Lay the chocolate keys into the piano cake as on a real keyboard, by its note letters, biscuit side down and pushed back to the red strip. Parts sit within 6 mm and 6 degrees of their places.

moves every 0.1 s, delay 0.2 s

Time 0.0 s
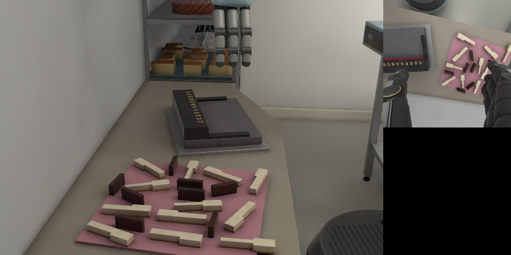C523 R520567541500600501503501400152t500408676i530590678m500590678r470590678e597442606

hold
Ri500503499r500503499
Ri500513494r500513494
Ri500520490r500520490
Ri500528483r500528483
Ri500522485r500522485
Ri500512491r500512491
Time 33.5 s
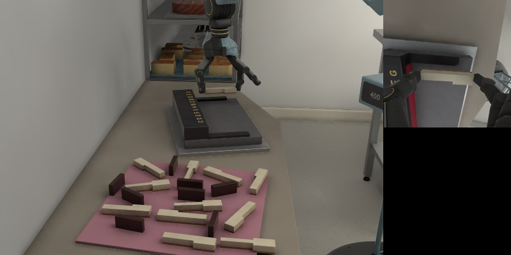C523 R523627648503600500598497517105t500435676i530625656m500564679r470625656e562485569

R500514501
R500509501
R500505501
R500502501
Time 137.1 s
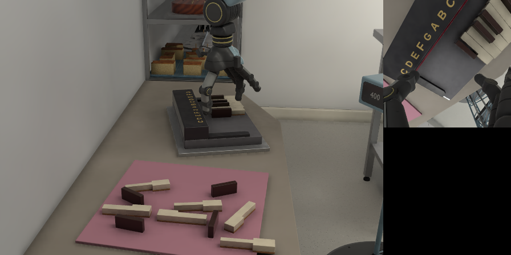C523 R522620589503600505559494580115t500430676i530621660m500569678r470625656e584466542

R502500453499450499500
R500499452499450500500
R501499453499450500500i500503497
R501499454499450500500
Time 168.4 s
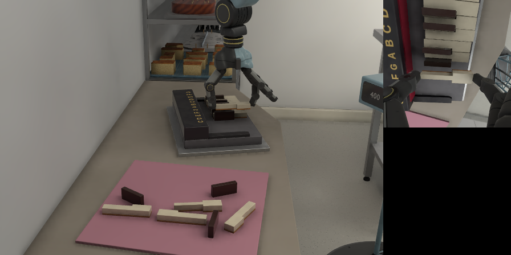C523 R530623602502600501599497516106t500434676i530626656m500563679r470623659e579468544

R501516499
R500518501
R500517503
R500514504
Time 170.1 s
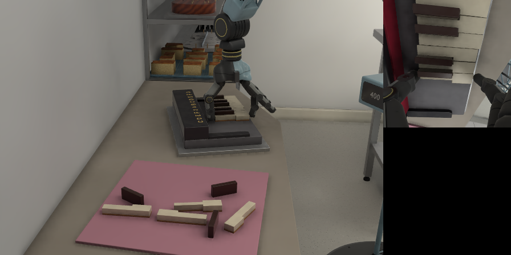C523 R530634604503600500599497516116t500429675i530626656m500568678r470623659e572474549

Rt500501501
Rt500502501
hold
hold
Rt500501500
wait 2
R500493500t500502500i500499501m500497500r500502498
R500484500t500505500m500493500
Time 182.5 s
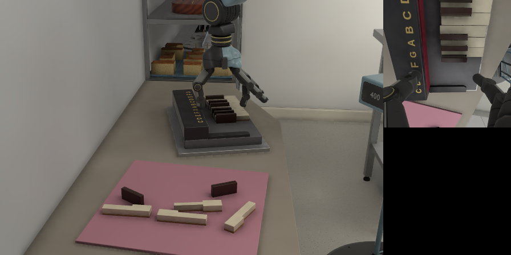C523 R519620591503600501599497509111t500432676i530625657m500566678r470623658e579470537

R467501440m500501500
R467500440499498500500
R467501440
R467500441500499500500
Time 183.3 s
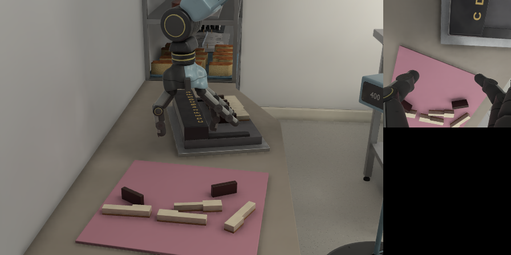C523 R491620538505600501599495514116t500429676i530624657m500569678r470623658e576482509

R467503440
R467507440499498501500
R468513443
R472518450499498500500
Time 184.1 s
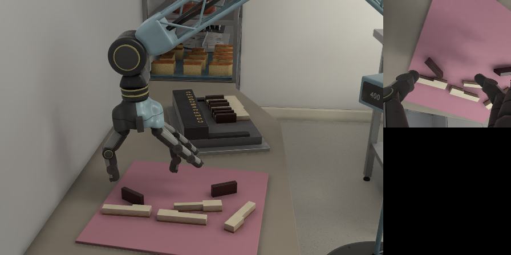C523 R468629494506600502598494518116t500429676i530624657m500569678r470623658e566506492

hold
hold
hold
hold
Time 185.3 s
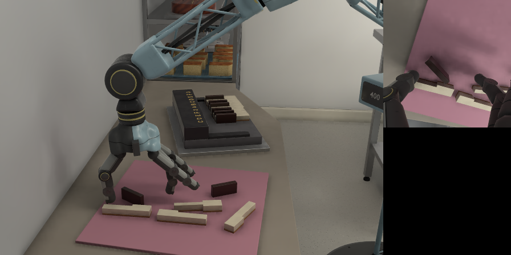C523 R467640493505600501598494518116t500429676i530624657m500569678r470623658e562513490

R499500496500500500500
R499500493
R498500491
R498500491
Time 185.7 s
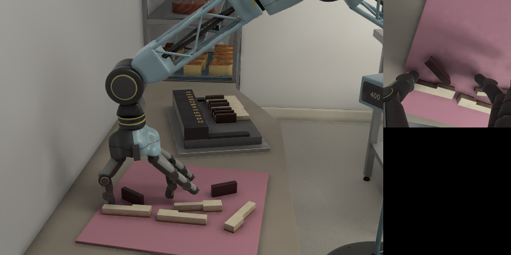C523 R466641491505600501598495518116t500429676i530624657m500569678r470623658e562514490

R498500491
R498500492
R499500494
R500500496
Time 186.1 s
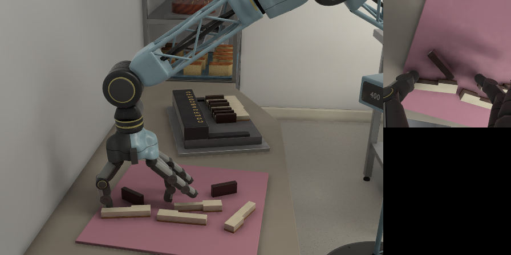C523 R465641487505600501598495518116t500429676i530624657m500569678r470623658e562516488

R500500499
R499500502
hold
hold
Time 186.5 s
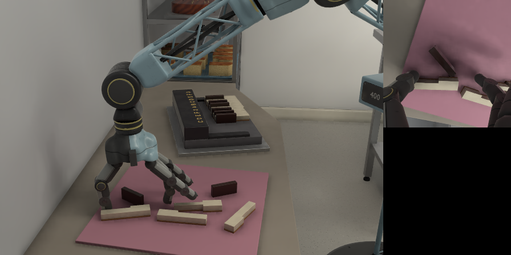C523 R465641487505600501598495518116t500429676i530624657m500569678r470623658e562516488

hold
R500494500
R500487500
R500479499
R498476497
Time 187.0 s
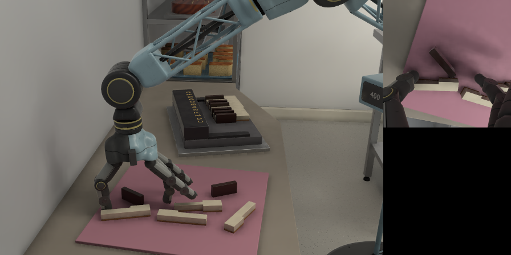C523 R465640487505600501598495518116t500429676i530624657m500569678r470623658e563515489

R492482491500499501500
R487490485500498502500
R487497484500497502500
R490499489
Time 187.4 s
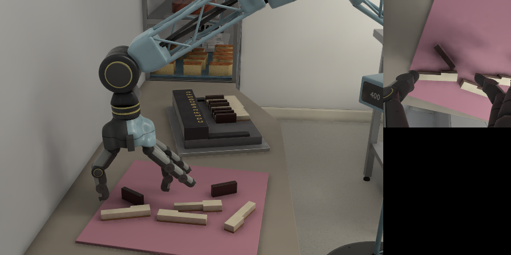C523 R464632485504600501598496519116t500429676i530624657m500569678r470623658e564512489

R496500495
hold
hold
hold
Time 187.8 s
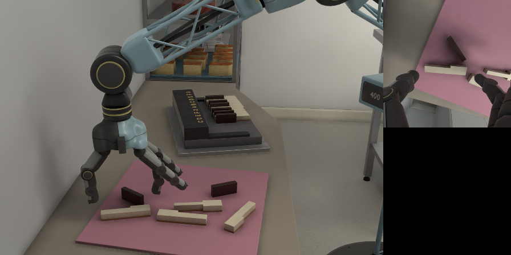C523 R460632480503600501598497521116t500429676i530624657m500569678r470623658e563515488

R499507500
R498515500500499500500
R498521500
R499521500
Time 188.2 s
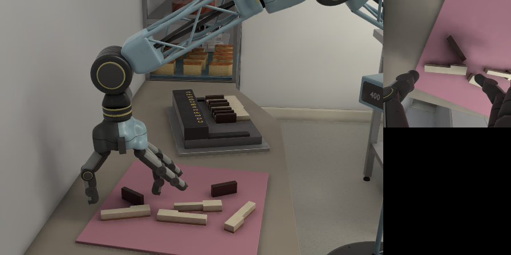C523 R460632480503600501598497521116t500429676i530624657m500569678r470623658e563516488

R500517500499500501500
R500511500
hold
R500501500
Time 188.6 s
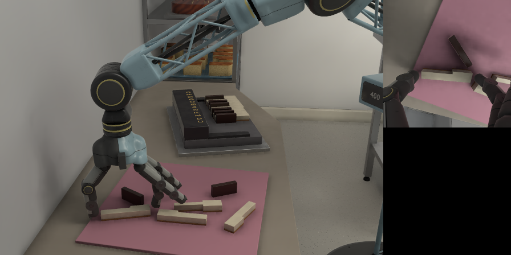C523 R459641480502600501597498522116t500429676i530624657m500569678r470623658e560520488

R500500500
hold
Rt500506501i500502498m500493501
hold
Rt500505500m500493501
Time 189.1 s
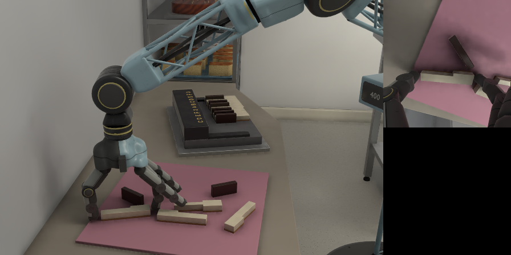C523 R459642480502600500597498522116t500429676i530624657m500569678r470623658e560520488

Rt500503500m500493501
Rt500503500m500493501
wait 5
R500493500
R500484501
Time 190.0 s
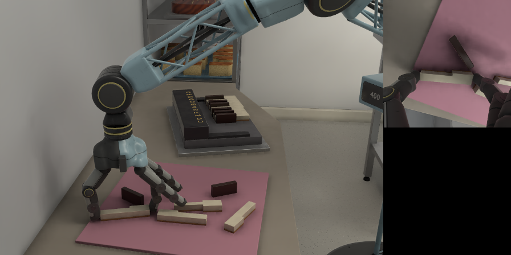C523 R459642480502600500597498522106t500433676i530626655m500563679r470623658e560520488

R502470503
R504460507
R510458516
R517463527
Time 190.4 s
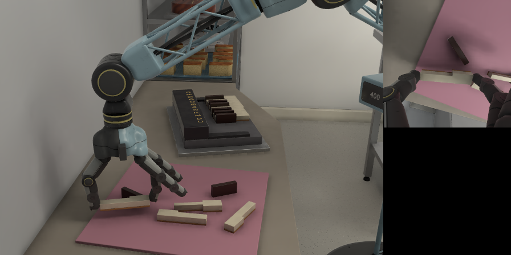C523 R459633481502600500597498522106t500433676i530626655m500563679r470623658e562517488

R525477540
R531488550501501499500
R534496556
R536498558
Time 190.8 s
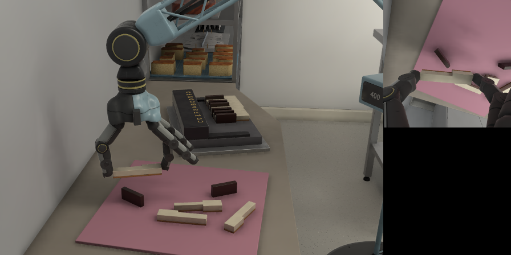C523 R469620497502600500598498522106t500433676i530626655m500563679r470623658e571498494

R537500559
R537500559
R536500558
R536499559501501499500
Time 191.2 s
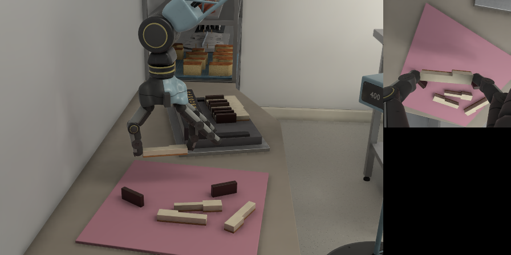C523 R482620518502600500598498522106t500433676i530626655m500563679r470623658e575488501

R536499559
R537499558
R537499558
R536499558500501499500
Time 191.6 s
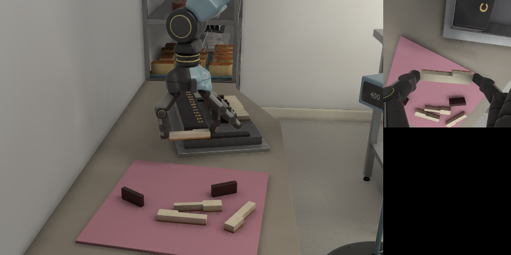C523 R498620543502600500598498521106t500433676i530626655m500563679r470623658e579478512

R536500558
R536500558
R536500558
R535501557
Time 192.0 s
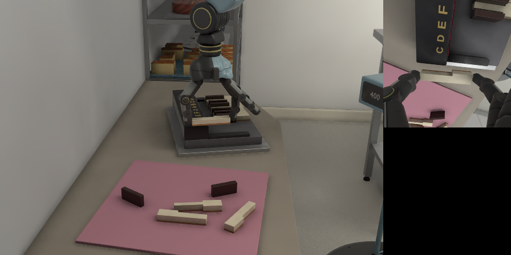C523 R515620571502600500598498520106t500433676i530626655m500563679r470623658e582469528

R531505550501501499500
R525507540
R517507527
R511506517
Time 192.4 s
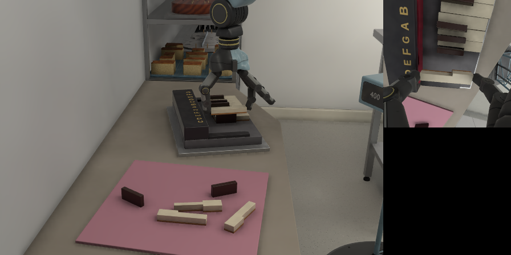C523 R528622592502600500598498520106t500433676i530626655m500563679r470623658e582467539

R505503507
hold
R500499500
hold
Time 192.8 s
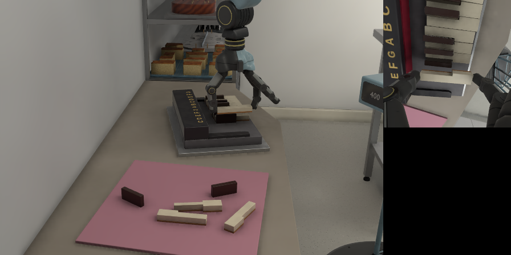C523 R530624596503600500598497519106t500433676i530626655m500563679r470623658e581467542

R500501500
R501505499
R502510498
R502515499
R501518501
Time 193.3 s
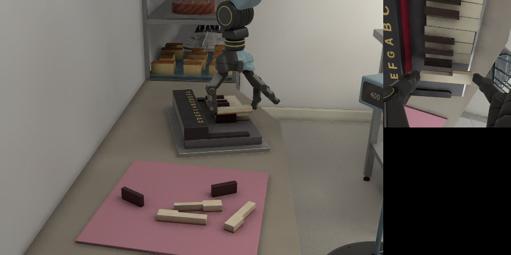C523 R531624596503600500598497519106t500433676i530626655m500563679r470623658e581468542

R501517503
R500514505
R500509505
R499505505
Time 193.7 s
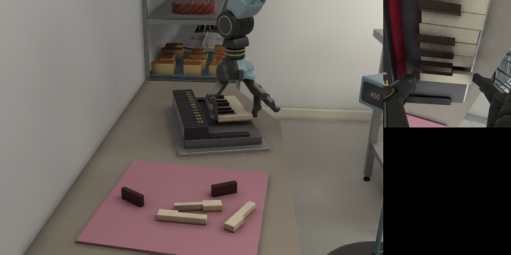C523 R531631596503600501598497520106t500433676i530626655m500563679r470623658e576471544

R499501505500500501500
R500500503
hold
hold
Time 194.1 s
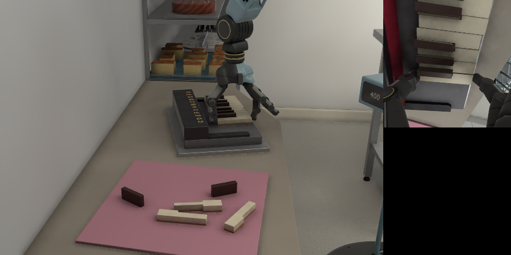C523 R531634598503600500598497520106t500433676i530626655m500563679r470623658e574472546

Rt500496500m500505500
Rt500495499m500507499
Rt500494499m500507499
Rm500506499
Rt500499500m500503499
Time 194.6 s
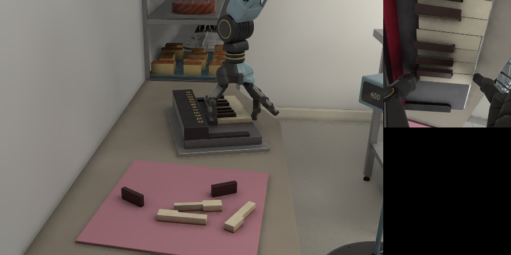C523 R531634599502600500598498519114t500430676i530626655m500567679r470623658e574472546

Rm500501500
Rt500501501
hold
Rt500501500
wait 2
R500494500i500498502m500498500
R500486500t500502500i500497503m500497500r500501499
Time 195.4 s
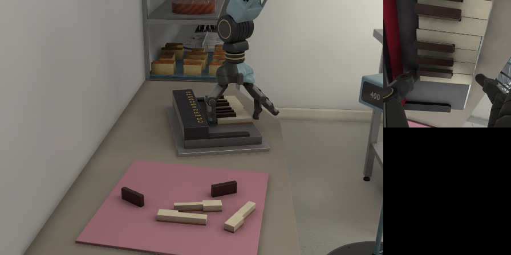C523 R531634599502600500598498519118t500429676i530626655m500571679r470623658e574472546

R499475498500498500500t500499500i500499501m500500499
R497469492500495500500t500500501m500499500
R494472482500489500500t500499500r500503498
R491482471500482499500
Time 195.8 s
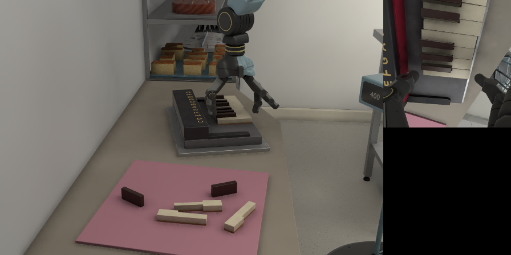C523 R531627598502600500598498521116t500429676i530624657m500569678r470623659e578469544

R485492458500473499500r500502498
R482498447500466500500
R481500440500462500500
R480501437500460500500
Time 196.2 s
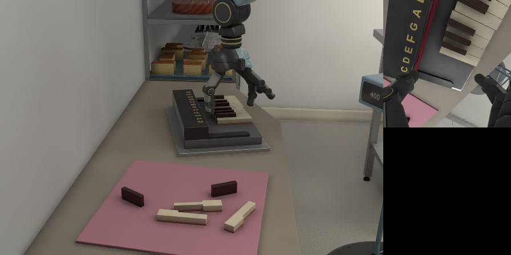C523 R525620581502600501583497556116t500429676i530625656m500569678r470625657e587464538

R479500436499459500500
R479500437499460500500
R480500438499460500500
R479500437499460500500
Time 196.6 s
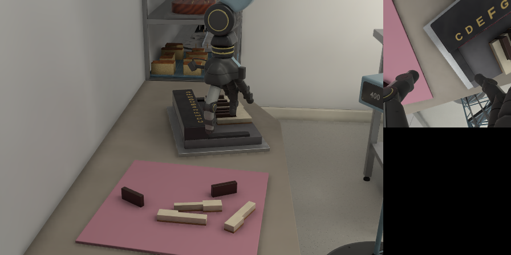C523 R518620558501600503544497590116t500429676i530625656m500569678r470625657e589464533

R480500437499460500500
R480500437500460501500
R480500437499460501500
R480500437499460500500
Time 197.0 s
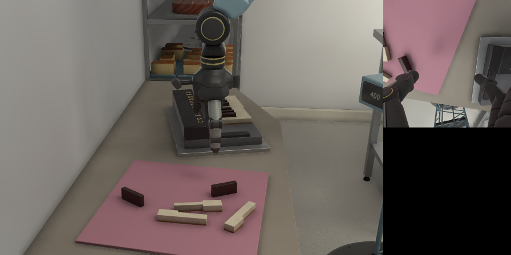C523 R509620532500600503486497599116t500429676i530625656m500569678r470625657e588466527

R479502438499460500500e486513493
R479504437499460500500e483515492
R480510438499461500500e479519489
R480516441499462501500e477523487
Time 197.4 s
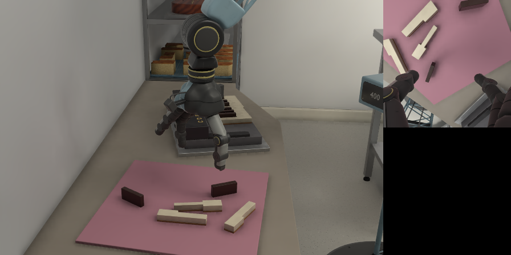C523 R500621501499600502427497568116t500429676i530625656m500569679r470625657e582472521

R483521449499467501500
R486522458499473501500
R491517471499482500500
R494511483499489500500
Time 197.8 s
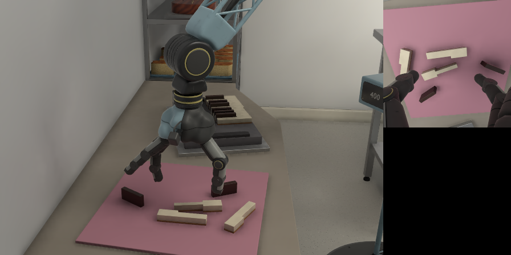C523 R493628479498600501403497525116t500429676i530625656m500569678r470625657e572483515

R497505494
R499501499499499501500
hold
hold
